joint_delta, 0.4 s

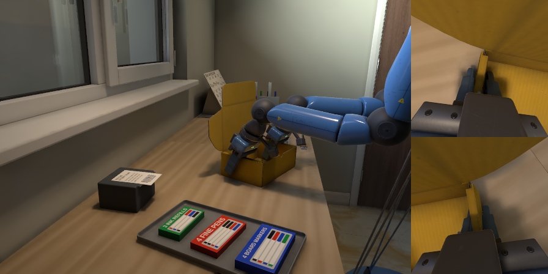R joints -32 12 82 -17 -74 42, 541 -4 24, 44 -6 -90, -15 -99 0, 14. L joints 1 7 91 1 -71 -9, 576 222 35, 45 0 -90, -12 -99 -6, 22. Torso joints 663. Base. Camera 140 1096 414, 51 -82 -27, -85 -53 1

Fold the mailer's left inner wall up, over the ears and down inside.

R495496490486523514496 L512483515515518485486 B500500500
